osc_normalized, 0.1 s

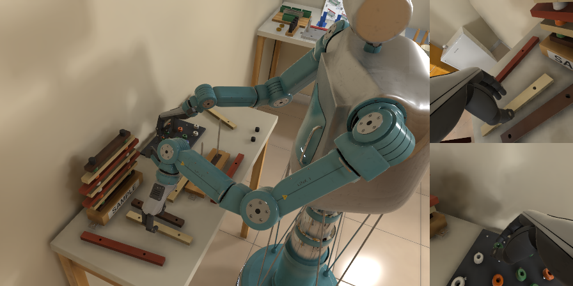R 589 -136 52, 19 46 -87, 92 -38 0, 6, tips 15 31 125, 16 60 125, 6 44 67. L 533 216 51, -4 -12 -99, -31 -94 12, 33, tips 15 -23 124, 21 -71 125, 4 -71 125. Camera 353 841 892, 4 -76 -65, -99 -10 6

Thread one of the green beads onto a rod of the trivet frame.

[-0.075, 0.067, 0.089, 0.000, 0.000, 0.000, 1.00, 0.000, 0.000, 0.000, 0.000, 0.000, 0.000, 0.000, 0.000, 0.000, 0.000, 0.000, 0.000, 0.000, 0.000, 0.000, 0.30, 0.000, 0.000, 0.000, 0.000, 0.000, 0.000, 0.000, 0.000, 0.000]
